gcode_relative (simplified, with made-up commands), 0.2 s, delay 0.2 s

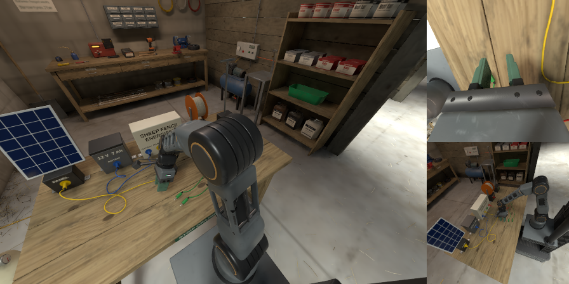R 401 126 74, -11 43 -89, 99 -4 -14, 32. Base. Camera 10 121 601, 63 -41 -66, -55 -84 0

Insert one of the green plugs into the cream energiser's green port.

G91 G1 X-11.5 Y-17.6 Z-1.6 A0.0 B-2.2 C5.4 S32.2
